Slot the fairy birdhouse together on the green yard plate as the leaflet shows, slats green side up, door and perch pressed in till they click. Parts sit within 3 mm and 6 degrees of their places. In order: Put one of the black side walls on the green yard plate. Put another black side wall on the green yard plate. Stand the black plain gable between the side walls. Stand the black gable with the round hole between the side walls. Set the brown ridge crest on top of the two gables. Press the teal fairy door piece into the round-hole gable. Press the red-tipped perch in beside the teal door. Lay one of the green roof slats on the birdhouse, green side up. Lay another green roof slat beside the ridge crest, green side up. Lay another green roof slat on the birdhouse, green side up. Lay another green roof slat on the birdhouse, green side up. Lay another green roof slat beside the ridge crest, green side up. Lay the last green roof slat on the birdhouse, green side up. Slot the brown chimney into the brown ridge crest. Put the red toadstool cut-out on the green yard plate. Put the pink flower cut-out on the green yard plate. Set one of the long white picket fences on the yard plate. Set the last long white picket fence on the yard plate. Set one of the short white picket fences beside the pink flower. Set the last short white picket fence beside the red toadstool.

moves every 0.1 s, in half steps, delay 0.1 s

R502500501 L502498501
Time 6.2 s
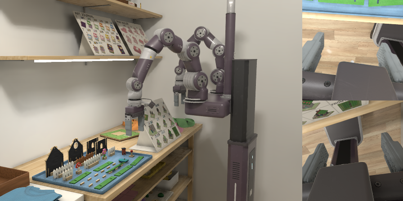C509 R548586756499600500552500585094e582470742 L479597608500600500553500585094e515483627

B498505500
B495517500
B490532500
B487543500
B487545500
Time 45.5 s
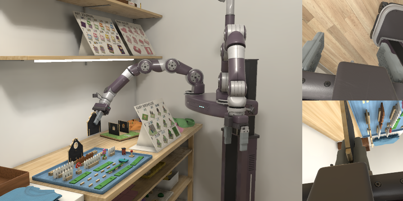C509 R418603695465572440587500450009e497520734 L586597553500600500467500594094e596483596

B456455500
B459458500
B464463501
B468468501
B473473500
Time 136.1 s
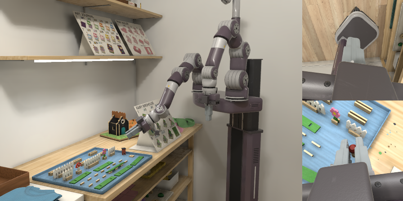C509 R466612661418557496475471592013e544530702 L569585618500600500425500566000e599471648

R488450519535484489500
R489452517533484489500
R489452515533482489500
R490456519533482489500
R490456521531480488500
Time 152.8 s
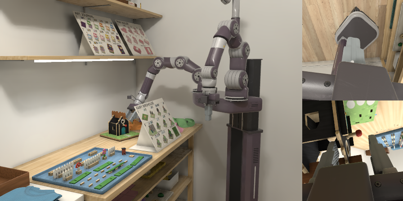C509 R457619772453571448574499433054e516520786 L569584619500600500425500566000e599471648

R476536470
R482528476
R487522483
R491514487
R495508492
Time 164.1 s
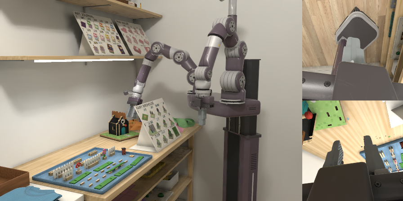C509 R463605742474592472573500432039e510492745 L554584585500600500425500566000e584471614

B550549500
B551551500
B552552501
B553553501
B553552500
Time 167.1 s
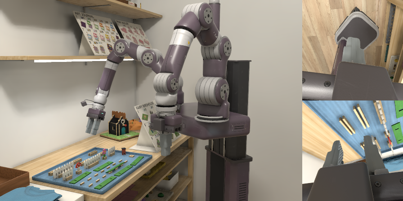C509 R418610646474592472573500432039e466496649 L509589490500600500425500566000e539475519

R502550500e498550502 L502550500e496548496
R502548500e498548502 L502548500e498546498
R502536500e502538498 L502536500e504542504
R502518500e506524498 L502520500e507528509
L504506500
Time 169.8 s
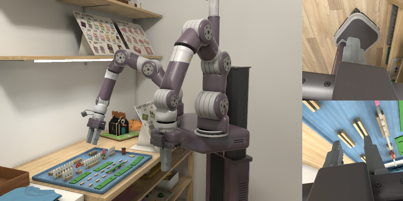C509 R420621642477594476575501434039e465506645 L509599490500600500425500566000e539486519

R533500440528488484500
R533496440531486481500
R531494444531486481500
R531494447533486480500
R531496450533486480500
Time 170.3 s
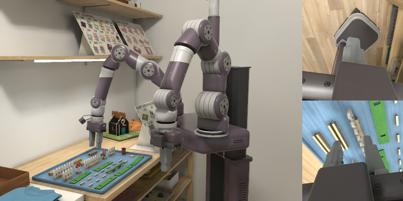C509 R427621628492600498582505443039e463501630 L509599490500600500425500566000e539486519

R529502451531486478500
R531510450531486478500
R528526452529486478500
R526542459524488479500
R519548476515492487500
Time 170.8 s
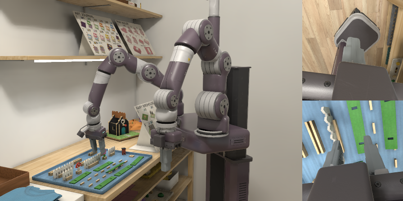C509 R434624615510596525589502455039e461506610 L509599489500600500425500566000e539486519

R513544491508496493500
R510528499
R504510502500500500500
hold
hold
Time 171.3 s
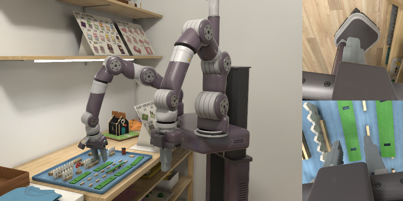C509 R436632613514594531591500458039e457515604 L509599490500600500425500566000e539486519

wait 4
R500498503
hold
hold
hold
R501512504
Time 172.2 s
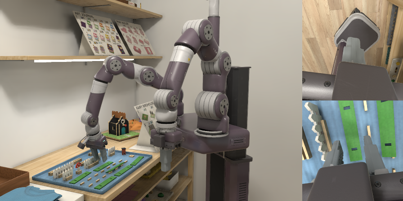C509 R436632613514594531591500458039e457515604 L509599489500600500425500566000e539486519

R501522507
R501522507
R501514504
R504516505
R504522505500500500500
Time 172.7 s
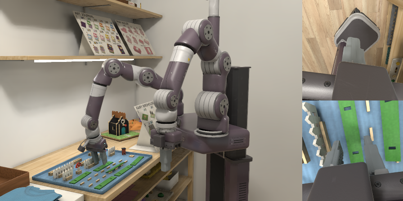C509 R436637614514594531591500457039e455519605 L509599489500600500425500566000e539486519

R504522505
R501516504
R501510504
R503506503
hold
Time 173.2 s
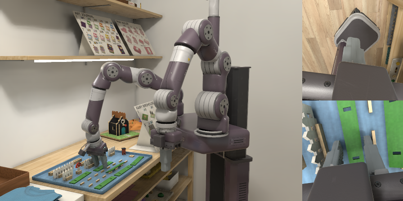C509 R436641615514594531591500457039e453523605 L509599489500600500425500566000e539486519

hold
R503500500500500500462
hold
hold
hold
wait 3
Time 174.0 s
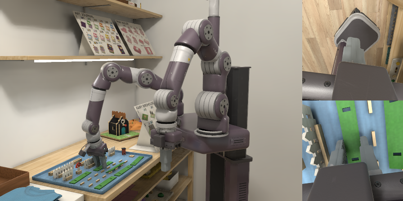C509 R436642615514594531590500457027e453523605 L509599489500600500425500566000e539486519

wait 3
R501496502
R501490502
R500482500
R503476503
R506464513500498500500
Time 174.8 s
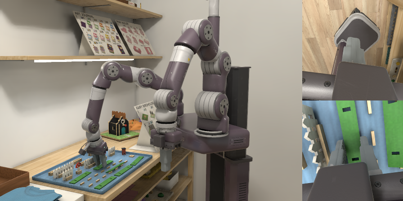C509 R436640615514594531591500458027e454521605 L509599489500600500425500566000e539486519

R515454529502494499500
R524448556503488495500
R532448580505482490500
R531452600506478489500
R526460610506476489500
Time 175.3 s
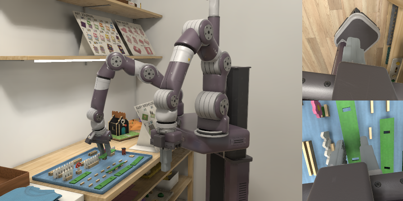C509 R442627631514593534595497469027e459508615 L509599489500600500425500566000e539486519

R516466613507472486500
R510470616508470485500
R507474618510470484500
R504476618510468484500
R501478618510466481500
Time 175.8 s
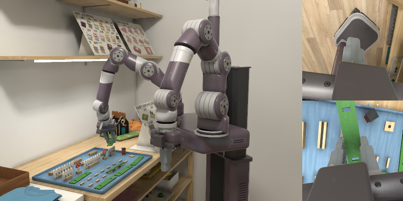C509 R444620658516589542599486491027e461504629 L509599490500600500425500566000e539486519

R500478619509466479500
R497480619509466479500
R497480619509466479500
R496480617510466478500
R493482617509468477500
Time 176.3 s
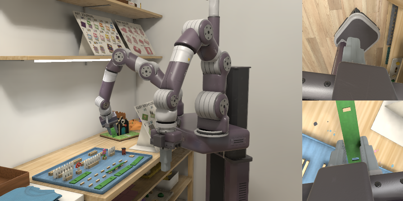C509 R444615689518583553593468519027e463505646 L509599490500600500425500566000e539486519

R493484617509468477500
R491484618509468477500
R489484618509470477500
R486486618509472477500
R483490618507474478500
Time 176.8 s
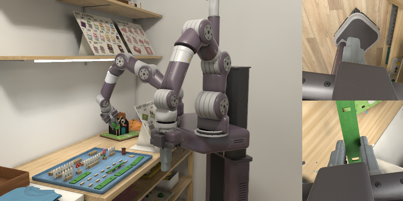C509 R441612719519576563576448540027e465511660 L509599490500600500425500566000e539486519

R479494619507476478500
R473500616506476479500
R468504613506478479500
R470508606507482483500
R476512595505484488500
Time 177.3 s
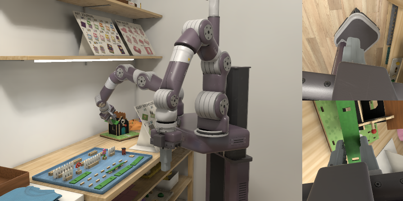C509 R435612749521569569554433550027e465527673 L509599490500600500425500566000e539486519

R491516572505488493500
R503520550505494496500
R507512526
hold
hold
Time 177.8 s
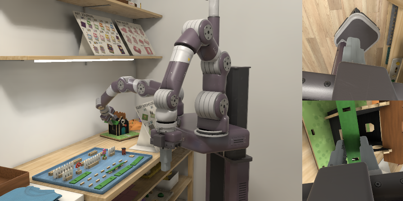C509 R434616763521566572548429551027e466544680 L509599490500600500425500566000e539486519

hold
R502500499
hold
R502498499500498500500
R503494497500498503500
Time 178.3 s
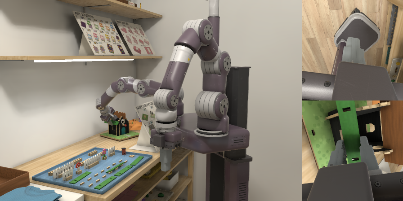C509 R433616763520566573547429552027e466544680 L509599490500600500425500566000e539486519

R506496500500498503500
R507500502
R505502503
R505502503
R505502503
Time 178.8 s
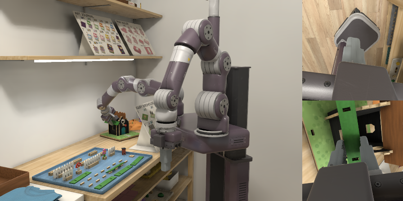C509 R434617764519566573548429552027e466543680 L509599490500600500425500566000e539486519

R505502503
R507502502
R507502502
R504502502
hold
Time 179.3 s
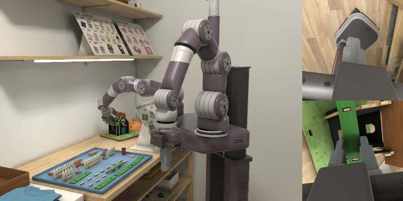C509 R435618765519566573548429552027e467545681 L509599490500600500425500566000e539486519

R502498499
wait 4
R502498496
hold
hold
R503498497
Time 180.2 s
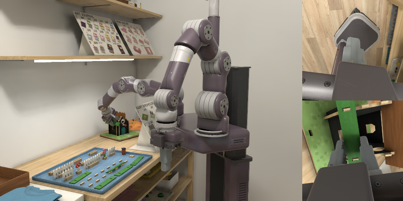C509 R435618765519566573548429552027e467544681 L509599490500600500425500566000e539486519

hold
hold
R503500500
R504500502500500500510
R504500502500500500505
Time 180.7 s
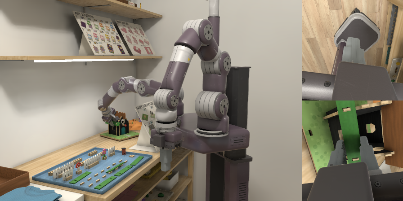C509 R435618765519566573548429552027e467544681 L509599490500600500425500566000e539486519

hold
hold
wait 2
R500494494
R498490491
R496480474
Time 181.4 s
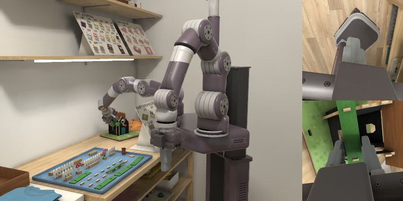C509 R436619765519566573548429552032e467544681 L509599490500600500425500566000e539486519

R500474455
R512478429
R525490407
R536500398
R542506395500502500506
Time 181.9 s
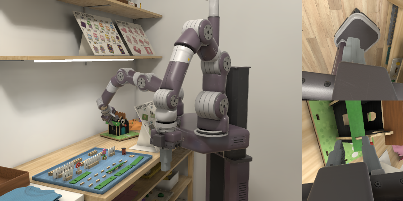C509 R437615751518566573548429552032e465530675 L509599490500600500425500566000e539486519

R543510394
R545512393499500498500
R543510394496498495500
R541510398495494491500
R538510406493486482500
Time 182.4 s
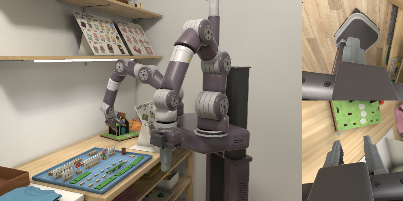C509 R447617724518566573547429553038e464518663 L509599490500600500425500566000e539486519

R534508417489480475500
R529508427486476472500
R529508433486476472500
R526506438486476472500
R524506442488474474500
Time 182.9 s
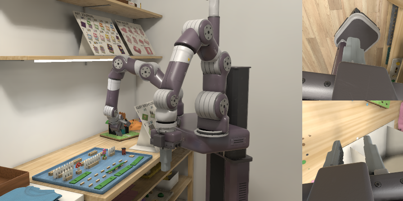C509 R454620703518569570522427565038e463514653 L509599490500600500425500566000e539486519

R524506445488474474500
R522506446486474475500
R521506448486474475500
R522506449488474474500
R521506450488474474500
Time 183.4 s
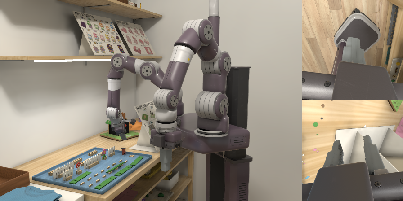C509 R460622688518572567488434574038e461512645 L509599490500600500425500566000e539486519

R519504452488474476500
R519504452488472476500
R519504452488472476500
R519506452488472476500
R521506450488472476500
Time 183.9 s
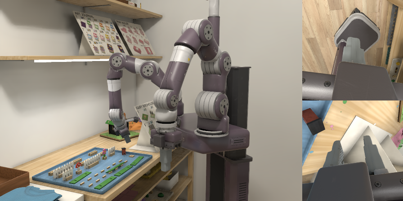C509 R465623674518575563453450573038e460511635 L509599490500600500425500566000e539486519

R519506452488472476500
R521506450486472478500
R521506450487472479500
R522506449487472479500
R522506446489472478500
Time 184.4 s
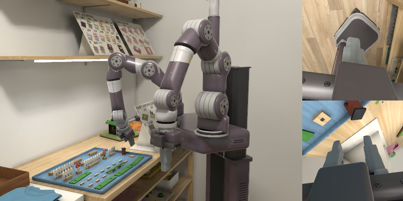C509 R470625661517578560427469561038e459511625 L509599490500600500425500566000e539486519

R521506445489472478500
R524506439486470478500
R524508437487470479500
R526510435489472481500
R526514438490476482500e499512435 Le501500502
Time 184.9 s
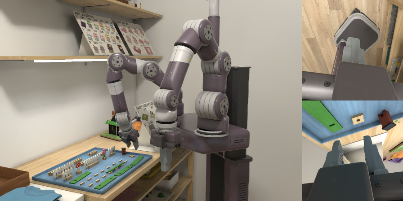C509 R475627647517580557410488543038e459511613 L509599490500600500425500566000e539486519

R521522458491484487500
R516530478493492492500
R509522492496496498500
hold
hold
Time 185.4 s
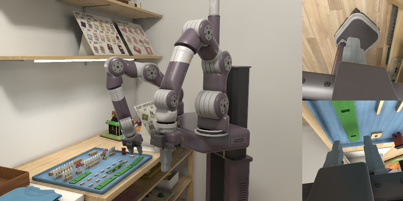C509 R480633637517582555405500531038e459517601 L509599489500600500425500566000e539486519

hold
hold
R501500502
R500502503
hold
hold
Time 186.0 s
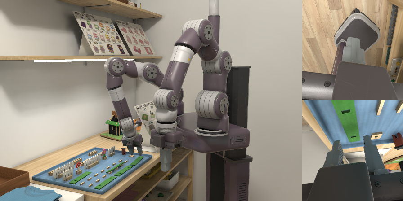C509 R479633637517582554405499530038e459517602 L509599489500600500425500566000e539486519

hold
R503506503499500498500
R505514506497500497500
R505516506
R504514505
R502516506
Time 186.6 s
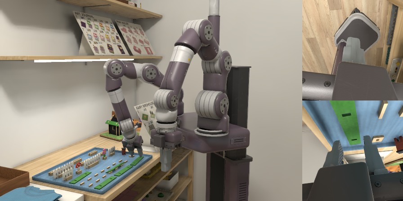C509 R480636638518582554405501531038e457520603 L509599489500600500425500566000e539486519

R505520509
R505520509
R504516507
R502510506
R503506503
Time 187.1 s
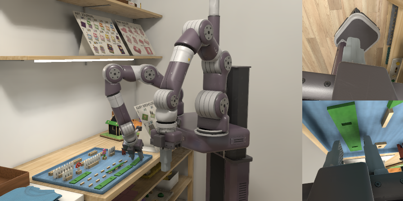C509 R481640640518582554405501531038e455525604 L509599489500600500425500566000e539486519

R501502502
hold
R501498502500500500462
hold
hold
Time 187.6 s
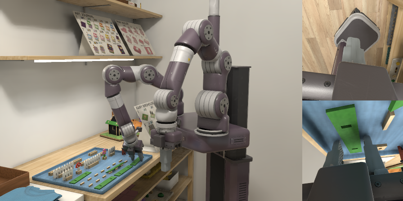C509 R481641640518582554405501530036e455526605 L509599489500600500425500566000e539486519

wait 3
R503496500
R503490500
R501484502
R500476503
R489464509500498500500
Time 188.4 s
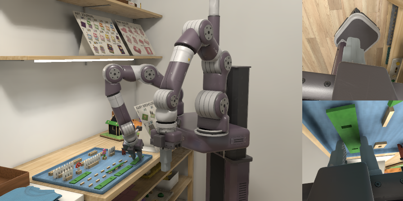C509 R481639640518582554405501531027e456523605 L509599489500600500425500566000e539486519

R478454517500494497500
R454448532503490495500
R433448548505484490500
R424452565505480488500
R426456577507476486500
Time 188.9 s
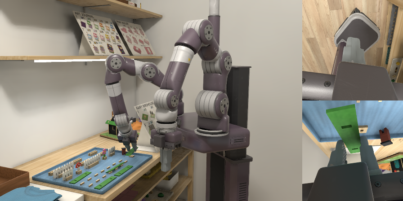C509 R469627648517581556403506522027e457510617 L509599489500600500425500566000e539486519

R433460590507472486500
R439466598508472485500
R446472602510470484500
R450474607510470481500
R453476607510468481500
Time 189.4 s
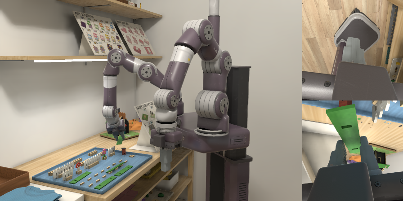C509 R454619669515577563402518501027e458507631 L509599490500600500425500566000e539486519

R455478610511468480500
R458478610510468478500
R459478612510468478500
R464480611512470477500
R465480612513470475500
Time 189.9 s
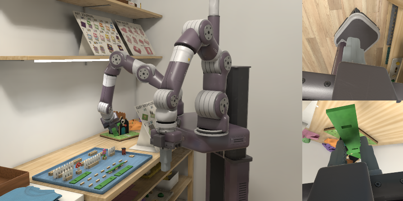C509 R441613701510568573411539475027e460510651 L509599490500600500425500566000e539486519

R466480611510470475500
R468480613510472475500
R472480614513474475500
R476478616513474475500
R483478615512476477500
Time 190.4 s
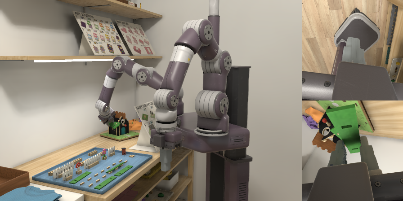C509 R433609730506559581431561461027e462518664 L509599490500600500425500566000e539486519

R490476614510478478500
R500478613510480478500
R507478613510482481500
R514482607508484482500
R516486595507488486500
